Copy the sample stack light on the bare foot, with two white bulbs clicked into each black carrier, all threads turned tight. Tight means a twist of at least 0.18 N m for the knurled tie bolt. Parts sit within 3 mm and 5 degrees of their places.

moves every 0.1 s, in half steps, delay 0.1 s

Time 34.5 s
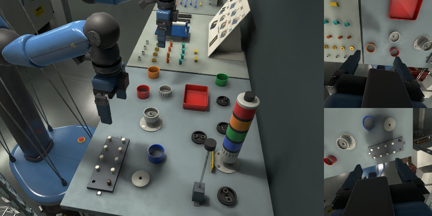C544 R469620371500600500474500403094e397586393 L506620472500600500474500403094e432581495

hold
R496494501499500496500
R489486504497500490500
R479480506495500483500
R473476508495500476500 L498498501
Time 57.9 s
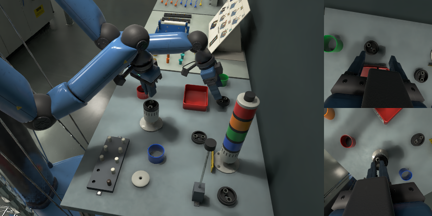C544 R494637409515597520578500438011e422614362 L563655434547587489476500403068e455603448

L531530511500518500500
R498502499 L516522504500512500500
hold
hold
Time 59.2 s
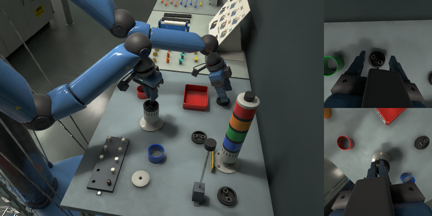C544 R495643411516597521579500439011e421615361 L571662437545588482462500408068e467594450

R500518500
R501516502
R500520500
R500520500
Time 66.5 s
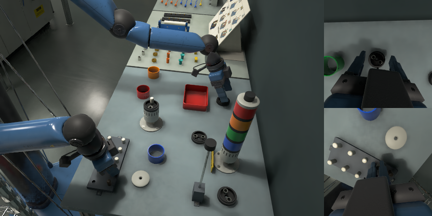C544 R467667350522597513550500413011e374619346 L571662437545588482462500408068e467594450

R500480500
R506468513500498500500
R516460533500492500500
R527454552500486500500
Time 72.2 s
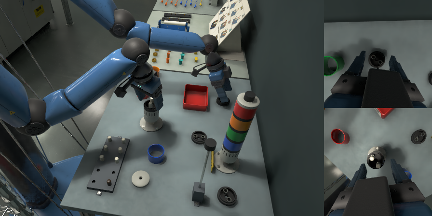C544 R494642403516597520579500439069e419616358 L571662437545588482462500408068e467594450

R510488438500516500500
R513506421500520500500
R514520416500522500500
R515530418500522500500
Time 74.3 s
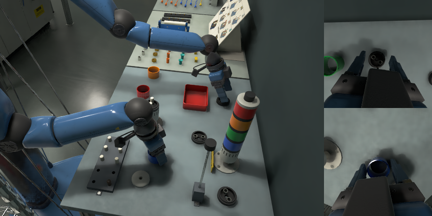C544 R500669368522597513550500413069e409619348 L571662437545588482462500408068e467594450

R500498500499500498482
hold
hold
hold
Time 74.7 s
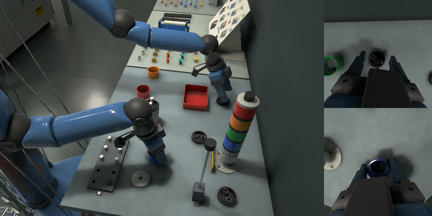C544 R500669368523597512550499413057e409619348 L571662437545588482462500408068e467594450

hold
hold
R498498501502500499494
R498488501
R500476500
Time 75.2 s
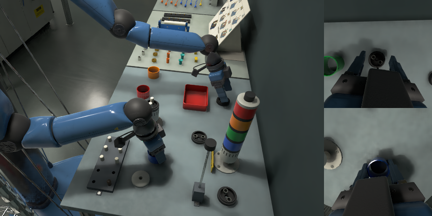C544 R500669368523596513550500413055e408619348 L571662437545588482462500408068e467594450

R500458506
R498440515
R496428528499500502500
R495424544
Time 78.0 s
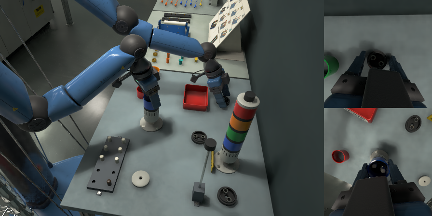C544 R495645407522597513550500413055e418615361 L571670437545588482462500408068e470590450

hold
hold
R500502500500500500513 L500500500500500500482
hold
hold
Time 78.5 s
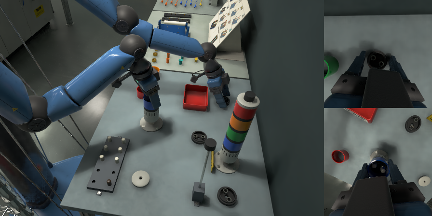C544 R495645407523597513550500413055e418616361 L571670437545588482462500408068e470590450

hold
R500500500
hold
R500496500 L500496500500500500494
R500478500 L500488500
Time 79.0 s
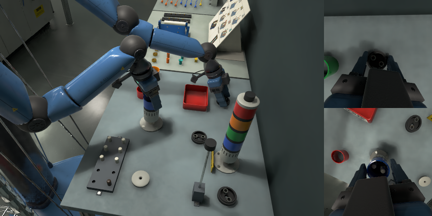C544 R495645407522597513550500413068e418616361 L571670437545588482462500408055e470590450

R498460499 L498478499
R491450492 L483464493499494498500
R481452481500498500500 L467452487499488498500
R462472457501496498500 L448444480500482500500
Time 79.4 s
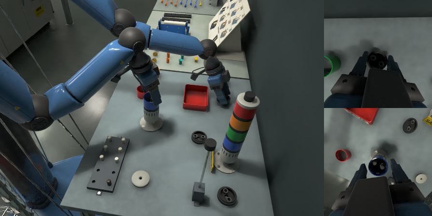C544 R495638407523597513550500413068e419615361 L570665437545587482464500407055e465595450

R445498437503496495500 L433442473500480500500
R439514431503496495500 L424446469500478500500
R439520431503494497500 L420450466500478500500
R440526433501494498500 L423454467501478502500
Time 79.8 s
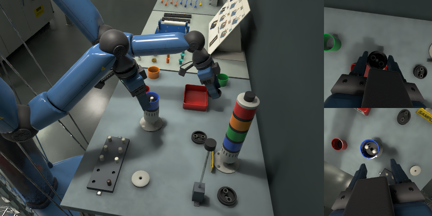C544 R484636395525596515553500415068e408619353 L556653431548587489478500402055e449608447

R441532437501494496500 L424456469501478502500
R443536436503496495500 L422458470500480500500
R443538436503496497500 L419460468498480501500
R443542438501494498500 L417460467499478502500
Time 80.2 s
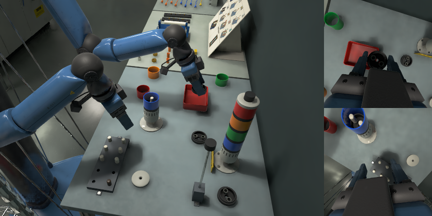C544 R471643380527594519556500417068e387620343 L539643424549587497494500400055e435614444

R446544441501494496500 L416462465501478502500
R455544449503496495500 L418464465500478500500
R464544459 L417466467500478500500
R475540472501498498500 L415470468501478502500
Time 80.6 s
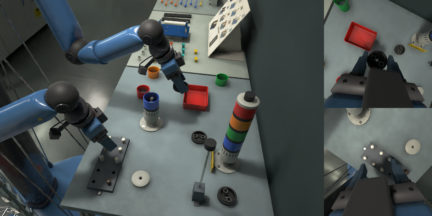C544 R460652367529593522560500420068e366617340 L520634417549587505511500401055e425617442

R487534485 L416476465501478502500
R494520494 L423484467500482500500
L435496472500484500500
L457514482501488502500
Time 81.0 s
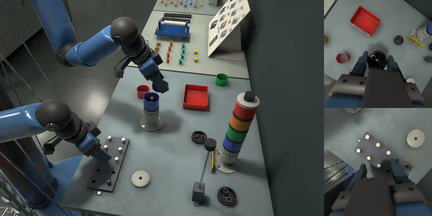C544 R456659363530593523561500420068e359614342 L502629410547587512526500403055e418619441

L479526492501494502500
L493518498
L500506500
hold
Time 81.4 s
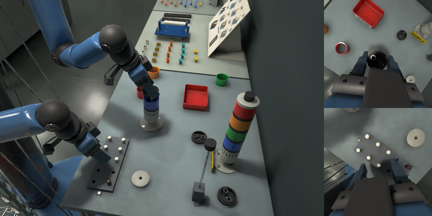C544 R456659363530593523560500420068e359614342 L496632407546587515532500405055e414619442

hold
R500500500500500500460
hold
hold
hold
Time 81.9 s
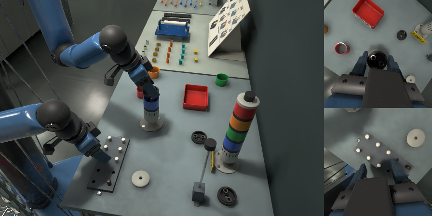C544 R456659363530593523560500420068e359614342 L496632407546588515531500405055e414619442

hold
hold
hold
hold
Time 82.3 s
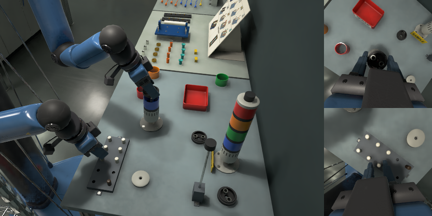C544 R456659363530593523560500420028e359614342 L496632407546588515531500405055e414619442

R500502500 L500500500
R500518500 L500510500500498500500
R500534500 L500520500
R500534500 L500522500
R500524500 L500516500
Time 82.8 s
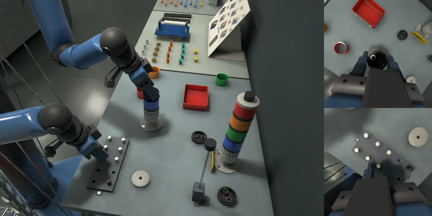C544 R456663363530593523560500420028e359614342 L496635407546588516532500405055e414619443

R499512498 L500512500
L500508500
R498500501
hold
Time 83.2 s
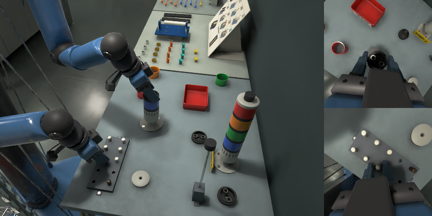C544 R456667362530593523560500420028e359614342 L496637407546587516532500405055e413620444

hold
hold
R502500499500498500472 L500504500500500500513
hold
hold
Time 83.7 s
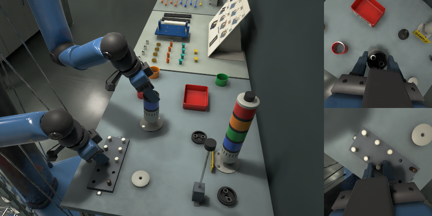C544 R456667362530593523561500421028e359614342 L496637407546587516532500405055e413620444

hold
R500498500 L500502500
hold
R500492500 L498488501
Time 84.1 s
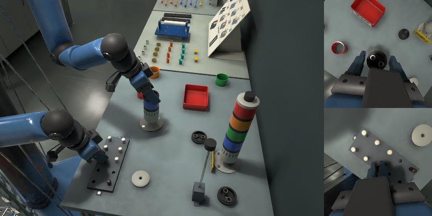C544 R456667362530593523561500421011e359614342 L496638407546587516532500405068e412620444

R500480500 L498470501
R504464507 L511464509
R514450519500496500500 L532476524500504500500
R527440534500492500500 L552494540501506498500
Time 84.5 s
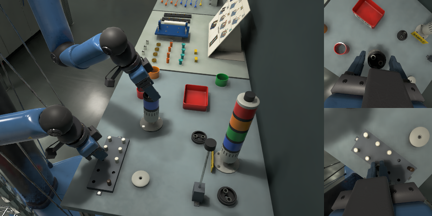C544 R456662363530593523561500421011e360614342 L497633408546587516532500405068e414619443

R540434548500490500500 L567504555501508496500
R548434561501490502500 L576512562501508498500
R553436563501490502500 L576514564501508498500
R554440565500490500500 L576516562501508496500
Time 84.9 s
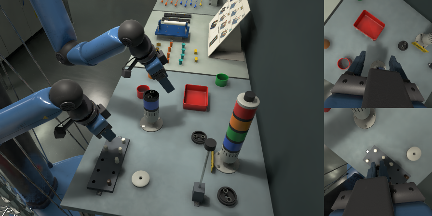C544 R464648373528593524566500425011e374619340 L511633419548587513527500404068e419619444

R554444567502490499500 L575516561501508496500
R554446567502490499500 L573518561501510496500
R555448569500488500500 L573518561501510496500
R557450570500488500500 L573520561501508496500
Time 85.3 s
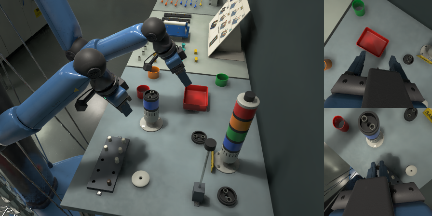C544 R476635388526593527572500430011e396620346 L527637433551585510520500402068e426617446

R560454572500490500500 L575522561501508496500
R557464568500492500500 L575522561501508496500
R550476562502492499500 L573522561501508496500
R537494547502492499500 L571524560501510496500
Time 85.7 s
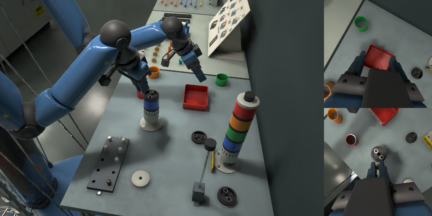C544 R489626404524593528577500436011e417616357 L544642447554584507514500401068e436614449

R520518525 L570526558501510496500
R507522510 L572528557501508496500
R501512502 L572530557501508496500
L565532553501508496500
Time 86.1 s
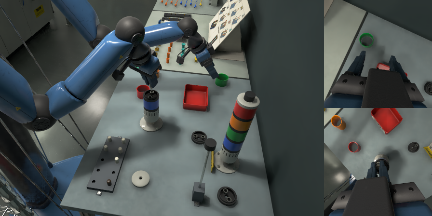C544 R495628411523593529579500439011e421615361 L560648460556583504507500400068e448608454

L556532547501508496500
L545532536
L528530523499504498500
L514522510
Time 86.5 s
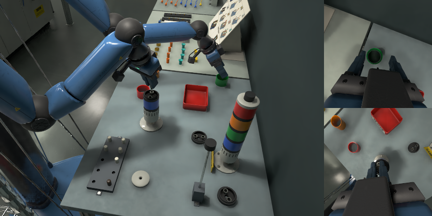C544 R495628411523593530579500439011e421615360 L573656471558581501502500400068e460600460

hold
hold
hold
L500500500
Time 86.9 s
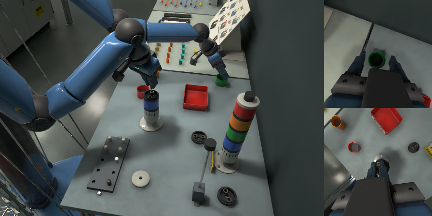C544 R495628411523593530579500439011e421615360 L575658472559581500500500400068e462597461

hold
L500500500
R500504500
R501514502
R499520502
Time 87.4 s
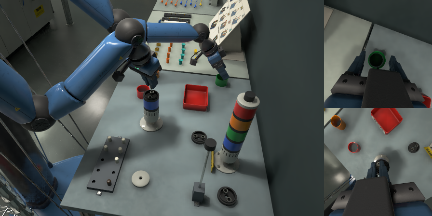C544 R495628411523593529579500439011e421615360 L575658472559581500500500400068e462597461

R498520501
R500518500
R500516500
R500516500
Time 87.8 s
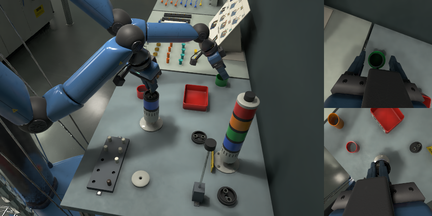C544 R495633411523593529579500439011e419615360 L575658472559581500500500400068e462597461

R500516500
R501520502
hold
R500512500
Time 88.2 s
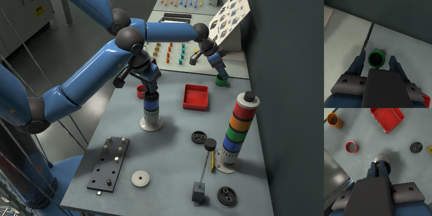C544 R495634411524592530579499439011e419615359 L574658472559581500500500400068e462597461

R500500500
R500494500
hold
R498494499
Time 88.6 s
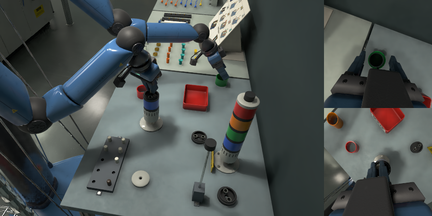C544 R495634411523593529579500439011e419616359 L575659472559581500500500400068e462597461

hold
hold
hold
hold
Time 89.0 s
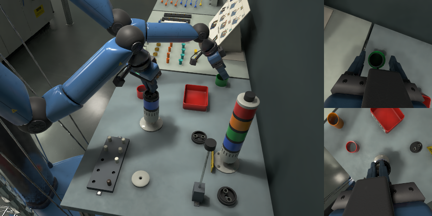C544 R495633411523593530579500439011e419615360 L575658472559581500500500400068e462597461

R500504500
R500506500
hold
hold
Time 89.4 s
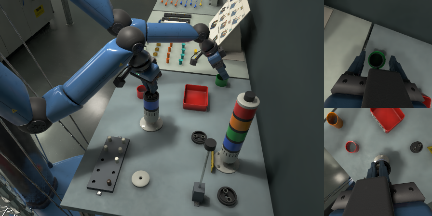C544 R495634411523593530579500439011e419616359 L575659472559581500500500400068e462597461

hold
hold
R500500500500500500517
hold
hold
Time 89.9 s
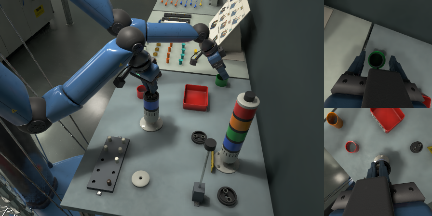C544 R495634411523593530579500439011e419616359 L575658472559581500500500400068e462597461

hold
hold
hold
R498496501
R498476501
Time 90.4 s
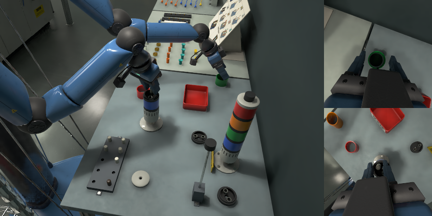C544 R495634411523593529579500439028e419616359 L575658472559581500500500400068e462597461

R497460497
R488472474500502500500
R475496451500506500500
R462518430500510500500
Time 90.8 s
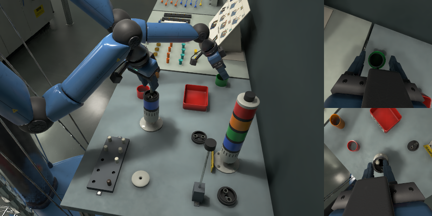C544 R493628407524593529578500438028e420615359 L575659472559581500500500400068e462597461

R456530417500510500500
R455538415500512500500
R456544417498512501500
R456548419498512501500
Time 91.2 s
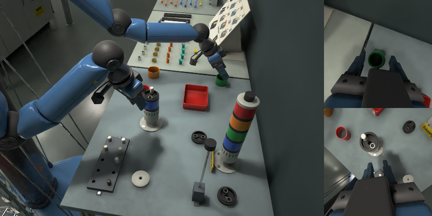C544 R484635389526593527573500431028e405620350 L575658472559581500500500400068e462597461

R457548421500512500500
R457552421500512500500
R460554424500512500500
R465554435498510501500
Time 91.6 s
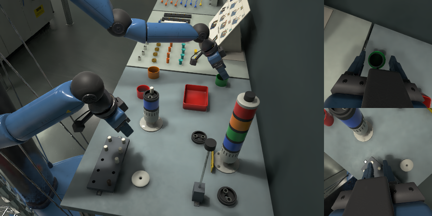C544 R474647371528593525566500425028e386620344 L575658472559581500500500400068e462597461

R471552446498508501500
R481546464500508500500
R490538480
R495520491498502501500
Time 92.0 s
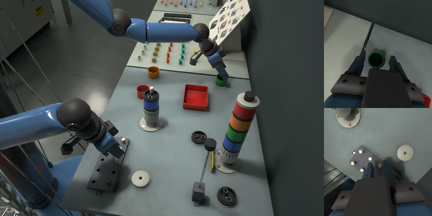C544 R469658361529593524561501421028e374619344 L575658472559581500500500400068e462597461

hold
R500500500
hold
R500502500
R500518500
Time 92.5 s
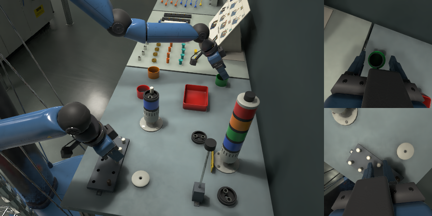C544 R468659360529593523561500421028e372618344 L575658472559581500500500400068e462597461

R500534500
R500532500
R500524500
R498514501
